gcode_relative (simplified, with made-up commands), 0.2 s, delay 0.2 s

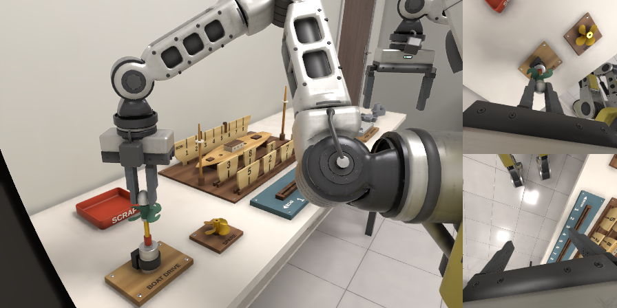R 403 17 1094, 0 0 -100, 0 100 0, 110. L 128 524 973, 0 0 -100, 2 -100 0, 20. Base. Camera -372 328 1265, 92 7 -38, 9 -100 1

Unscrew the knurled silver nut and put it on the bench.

T2 G91 G1 X0.0 Y0.0 Z0.0 A0.0 B0.0 C25.1 S9.3
